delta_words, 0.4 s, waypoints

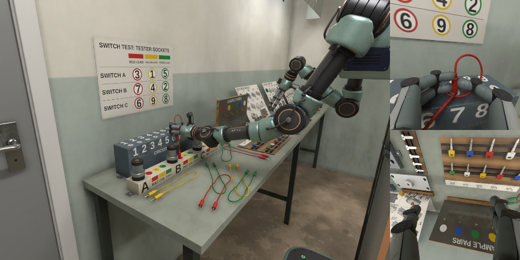R 466 196 1284, -25 89 37, -54 19 -82, 126, tips 0 -75 146, 12 74 147, -12 74 147. L -95 271 1031, -66 -1 75, 75 -2 66, 5, tips 0 12 129, 12 -8 130, -12 -11 131. Base. Camera 420, 0 28 96, 100 -1 0

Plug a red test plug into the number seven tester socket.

R down 1 tipaway 0 L down 2 tipaway 0 open 11t500504501i500492501m500495500 B500500500
